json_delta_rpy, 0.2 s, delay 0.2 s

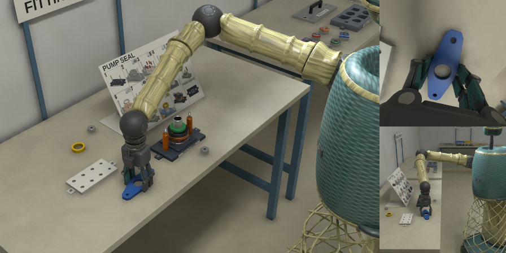R 765 -55 17, 0 1 -100, -88 47 1, 58. Base. Camera 583 1157 1112, 1 -81 -58, -100 -1 0

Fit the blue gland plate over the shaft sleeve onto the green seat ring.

{"arm": {"position": {"x": -0.4, "y": 0.2, "z": 10.6}, "grip": 0.44}}
